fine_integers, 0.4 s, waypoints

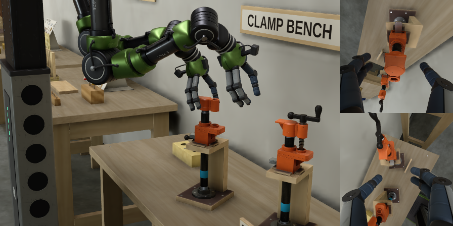R 407 -495 414, 33 -27 -91, -84 -52 -15, 61, tips 0 -40 146, 12 38 147, -12 38 147. L 408 -240 338, 13 -32 -94, 88 47 -4, 105, tips 0 61 146, 12 -62 147, -12 -60 147. Base. Camera -356 -1674 736, 39 88 -26, 91 -41 0
40733,-49489,41447,25973,-15061,6554,6111,0,-3978,14580,1151,3837,14664,-1152,3848,14654,40799,-24005,33835,14452,24420,-3090,10544,0,6143,14621,1152,-6236,14705,-1151,-5986,14718,0,0,0

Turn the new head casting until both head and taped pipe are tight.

40755,-49496,41439,25901,-15058,6486,6215,0,-3971,14585,1151,3873,14668,-1151,3884,14658,39926,-24493,34635,16096,23985,-3259,12610,0,7403,14601,1152,-7429,14700,-1152,-7418,14670,-22,-4,-6
